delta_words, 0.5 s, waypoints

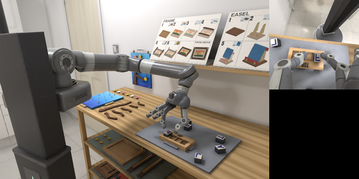R 145 466 847, -39 86 -34, -71 -4 70, 42, tips 0 -35 177, 30 124 157, 0 31 178, -30 124 157. Camera 555, -2 30 95, 100 6 0

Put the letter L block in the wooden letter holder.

R right 90 down 14 near 158 tipaway 7 ccw 18 tipright 5 close 1t500501500i500500500m500500500r500500500
